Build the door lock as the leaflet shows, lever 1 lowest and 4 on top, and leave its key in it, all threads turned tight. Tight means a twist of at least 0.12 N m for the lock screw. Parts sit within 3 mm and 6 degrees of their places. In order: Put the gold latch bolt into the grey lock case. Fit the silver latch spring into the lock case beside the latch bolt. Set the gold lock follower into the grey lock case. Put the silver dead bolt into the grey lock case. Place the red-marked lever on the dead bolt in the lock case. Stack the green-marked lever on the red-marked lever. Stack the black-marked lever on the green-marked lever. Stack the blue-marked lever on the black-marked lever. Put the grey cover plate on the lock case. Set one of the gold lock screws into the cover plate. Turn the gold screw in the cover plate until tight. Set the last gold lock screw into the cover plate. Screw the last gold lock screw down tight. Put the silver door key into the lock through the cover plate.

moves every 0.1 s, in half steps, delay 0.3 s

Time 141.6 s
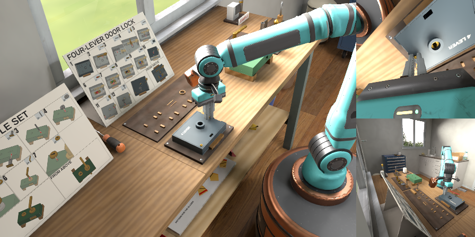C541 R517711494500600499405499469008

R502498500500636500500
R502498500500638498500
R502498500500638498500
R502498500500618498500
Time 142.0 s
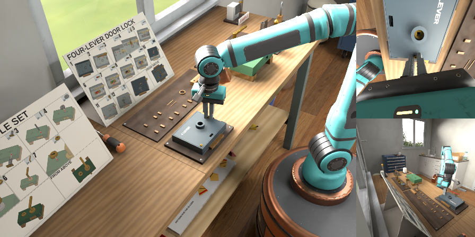C541 R517711494500600499407500538008

R502498500500574500500
hold
hold
R502498500500502500500
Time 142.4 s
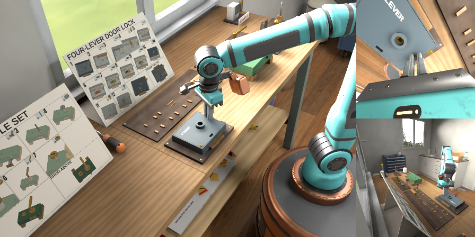C541 R517711494500600500459500591008

hold
hold
hold
R502498500500456502510
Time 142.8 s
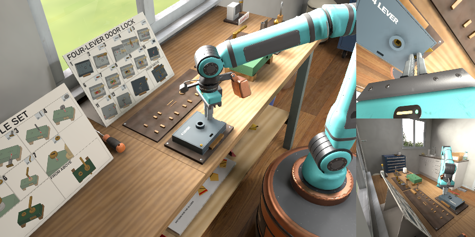C541 R517711494500600500466500594008

R502498500500410502508
R502498500500372502500
R502498500500364500500
R502498498500362500500
R502498498500362500500
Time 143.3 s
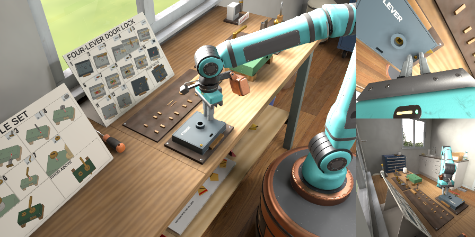C541 R517711494500600499448500585017

R504496499500362502500
R504496501500364502500
R504496501500364502500
R502498500500364502500
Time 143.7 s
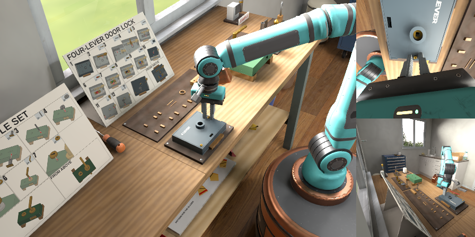C541 R517711494501600499402501521016

R502498500500362502500
R502498500500362502500
R504498501500364502500
R502498500500364502500
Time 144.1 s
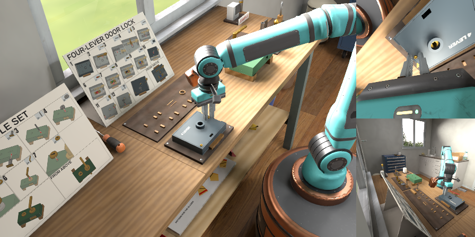C541 R517711494501600500417500444016

R502498500500364502500
R502496500500362500500
R504496501500362500500
R504496501500362500500
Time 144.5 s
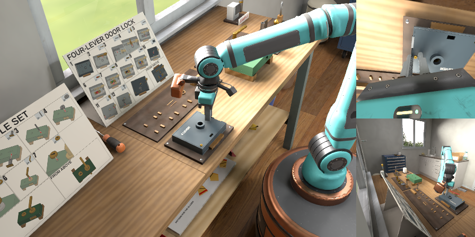C541 R517711494500600500483500402016

R502498500498364500500
R502498500498364500500
R502498500498364500500
R502498500500364502500
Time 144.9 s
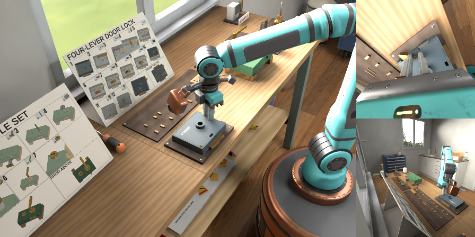C541 R517711494500600500560500420016

R502498500500362502500
R502498498500362500500
R502498498500362500500
R502498498500364500500
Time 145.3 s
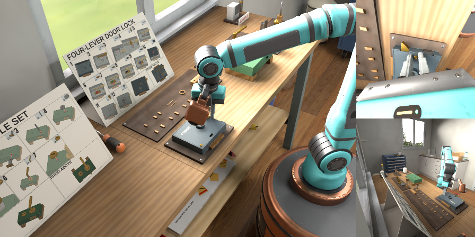C541 R517711494500600500599500487016

R502498500500364500500
R504496501500364500500
R502498500500404500484
R502498500500488500500
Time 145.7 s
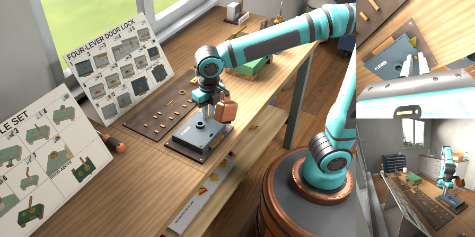C541 R517711494500600500577501563016

R502498500502570500500
R502498500502622498500
R502498500500636500500
R502498500500638500500
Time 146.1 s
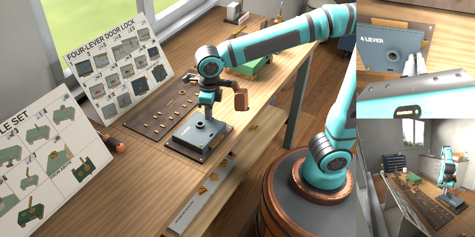C541 R517711494500600499530501595008

R502498500500638502500
R502498500500638502500
R502498500500638502500
R502498500500636502500
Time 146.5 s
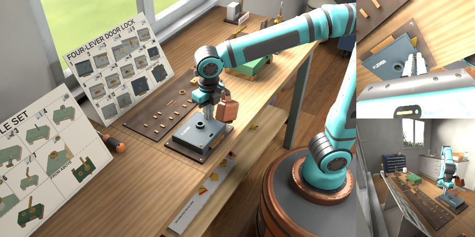C541 R517711494501600500586500551008

R502498500500636500500
R502498500500636500500
R502498500500638500500
R502498500502638500500
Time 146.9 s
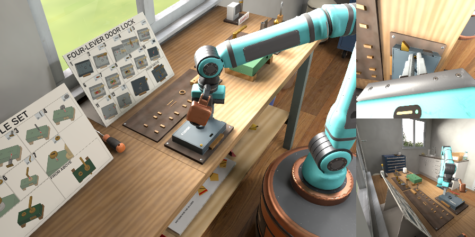C541 R517711494500600500596499472008

R502498500502638500500
R502498500502638500500
R502498500502636500500
R502498500502636500500
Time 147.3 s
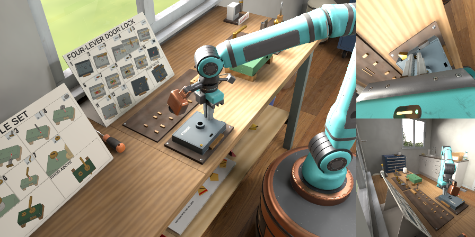C541 R517711494501600499546499411008

R502498500502636500500
R502498500502638500500
R502498500502638500500
R502498500500638500500
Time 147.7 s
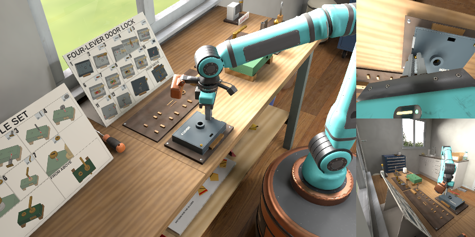C541 R517711494500600499468499405008

R502498500500638500500
R502498500500638498500
R502498500500636498500
R502498500500636498500
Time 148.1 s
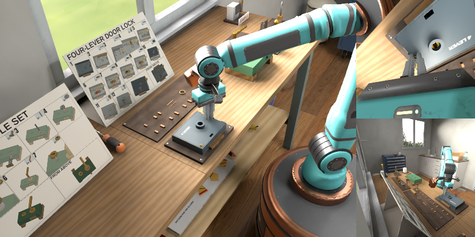C541 R517711494500600500409500458008

R502498500500636500500
R502498500500638500500
R502498500500636500500
R502498500500602500500
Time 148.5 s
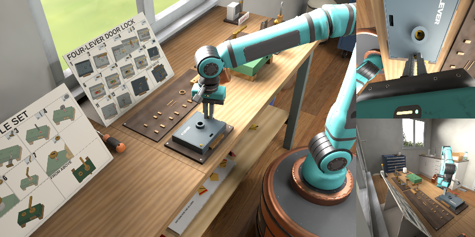C541 R517711494500600500407500536008

hold
R502498500500518500500
hold
hold
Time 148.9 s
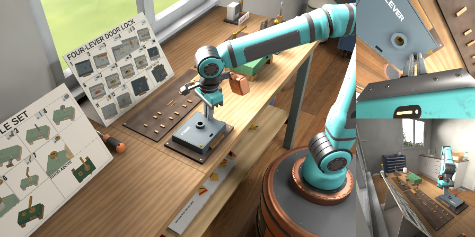C541 R517711494500600500459500591008

R502498500500454500510
R502498500500408500508
R502498500500370500500
R502496498500360500500
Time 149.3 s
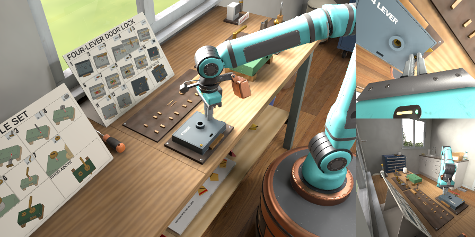C541 R517711494500600500466500594008

R504496499500358502500
R504496499500358502500
R504498501500358502500
R502498500500358500500
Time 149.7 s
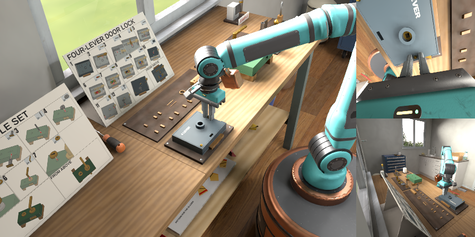C541 R517711494500600500418500557016

R502498500500358500500
R502498500500358500500
R502496500500358502500
R502496500500358502500
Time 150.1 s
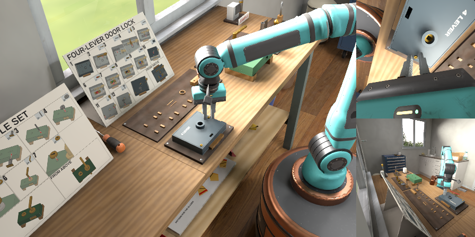C541 R517711494500600500403500477016

R502496500500360502500
R504498501500360502500
R504498501500358502500
R504498501498358500500
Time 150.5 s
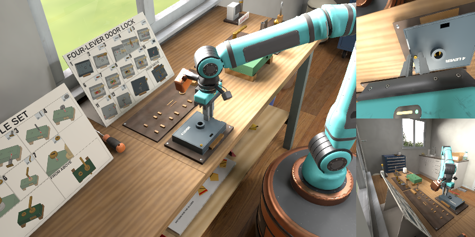C541 R517711494500600500452500412016

R502498500500358500500
R502498500500374500484
R502498500500452500500
R502496500498542500500
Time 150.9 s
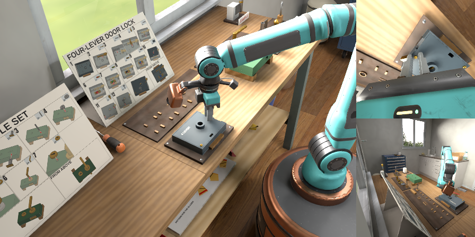C541 R517711494500600500533500405016

R502496500498612500500
R502496500500636500500
R502496500502642500500
R502496500502642500500
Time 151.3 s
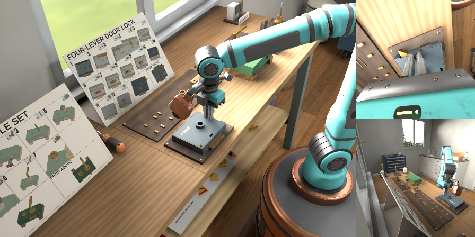C541 R517711494500600500567500426008

R502496500502642500500
R502496500500642500500
R502496500500642500500
R502496500500642500500
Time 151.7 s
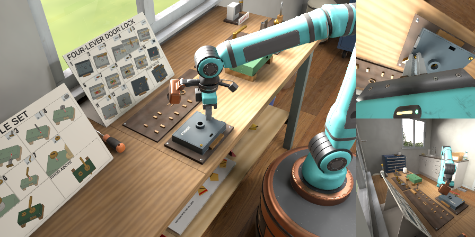C541 R517711494500600499492499400008

R502496500502642498500
R502496500500642498500
R502496500500642498500
R502496500500642500500
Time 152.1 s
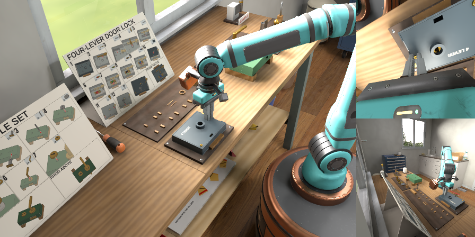C541 R517711494500600499421499439008

R502496500500642500500
R502496500500642500500
R502496500500642498500
R502496500500634498500
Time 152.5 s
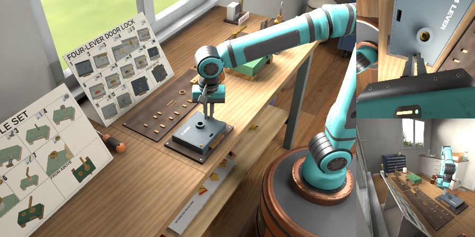C541 R517711494500600499402500518008

R502496500500594500500
R502496500500550500500
hold
hold
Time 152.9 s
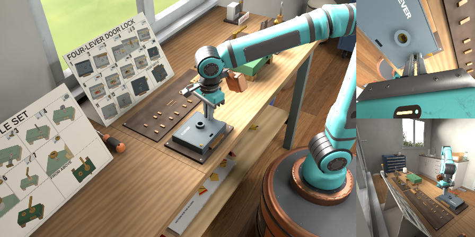C541 R517711494500600500455500589008

hold
R502496500500454500510
R502494500500408502508
R502496500500370502500
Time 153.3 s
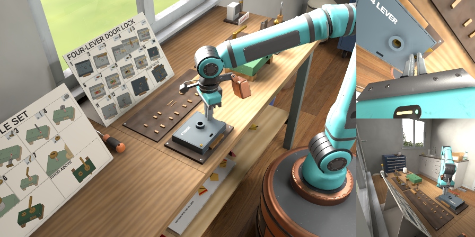C541 R517711494500600500467500594008

R502496498500360502500
R502498498500360500500
R502498498500360500500
R502498500500360500500
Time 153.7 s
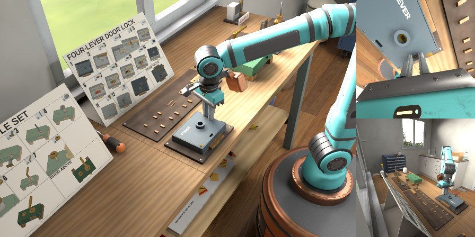C541 R517711494500600499432500573016

R504496501500360502500
R504496501500360502500
R504496501500360502500
R502498500500360502500
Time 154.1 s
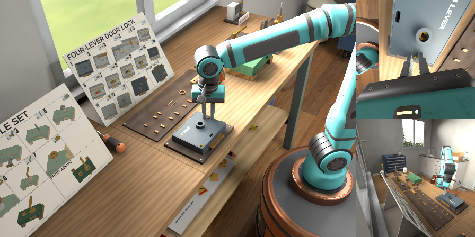C541 R517711494501600499400501500016

R502498500500360502500
R502498500500360502500
R502498500500360502500
R502498500500360502500
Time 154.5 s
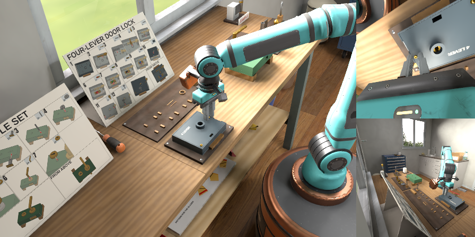C541 R517711494501600500432500426016

R502498500500360500500
R504496501500360500500
R502496498500360500500
R502498498498360500500
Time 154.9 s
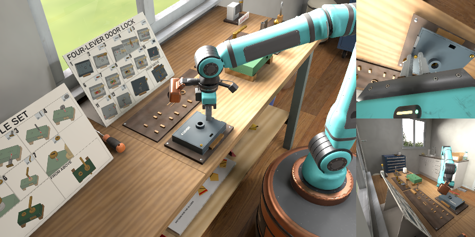C541 R517711494500600500509500400016

R502498500498358500500
R502498500498360500500
R502498500500360500500
R502498500500360500500
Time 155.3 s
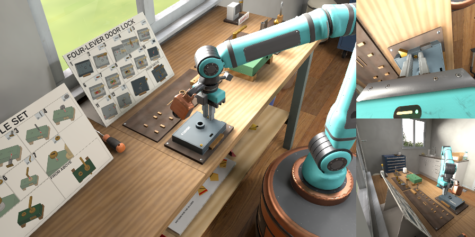C541 R517711494500600500579500439016

R502498500500360500500
R504496501500360500500
R504496501500360500500
R504498501500360500500
